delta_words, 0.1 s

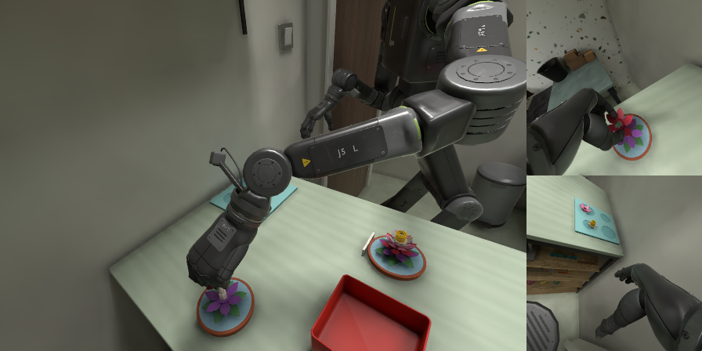R 187 400 909, 0 100 0, -96 0 -29, 96, tips 15 -12 123, 21 106 124, 4 106 125, -13 107 122, -28 104 102. L -126 372 275, -17 97 16, 69 0 72, 16, tips 15 -24 124, 15 -64 125, 7 -45 65, -10 -42 57, -22 -41 52. Base. Camera 492, -5 53 85, 100 10 0

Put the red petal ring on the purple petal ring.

R right 0 L left 1 down 8 tipaway 0 close 15t500496499i500504499m500500501r500500500l501500499 B500500500
